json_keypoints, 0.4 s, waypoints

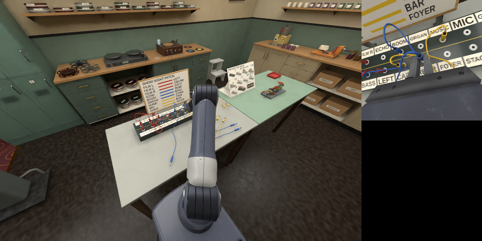R 664 -345 108, 64 0 -77, -1 -100 0, 12. Base. Head -31 45. Camera 11 110 762, 60 -37 -71, -52 -85 0
{"arm": {"points": [587.7, -344.2, 200.8, 664.3, -328.7, 108.3, 664.1, -360.8, 108.3]}, "base": [0.0, 0.0, 0.000], "head": [-0.549, 0.787]}

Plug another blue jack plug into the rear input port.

{"arm": {"points": [589.7, -343.6, 196.9, 666.9, -334.0, 104.9, 666.8, -355.2, 105.0]}, "base": [0.2, 0.0, 0.000]}
